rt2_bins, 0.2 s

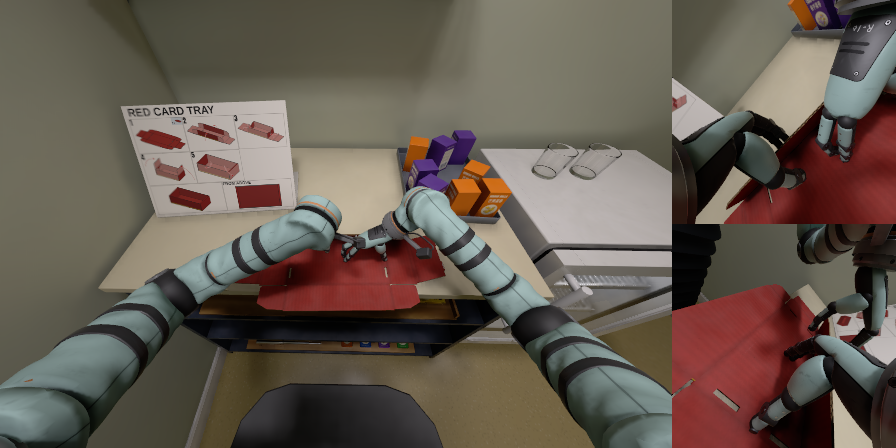R 453 -68 12, 1 3 -100, -1 100 3, 81, tips 12 -11 103, 18 89 104, 4 91 105. L 475 28 57, -1 0 -100, -100 0 1, 40, tips 12 -13 104, 18 -65 105, 3 -66 105. Base. Head 1 42. Camera 146 1 506, 65 1 -76, 2 -100 0

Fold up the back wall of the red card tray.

0 128 128 128 128 128 128 23 128 128 128 128 128 128 128 127 129 120 128 123 128 122 128 176 128 128 128 128 128 128 128 128 128 128 128 128 128 128
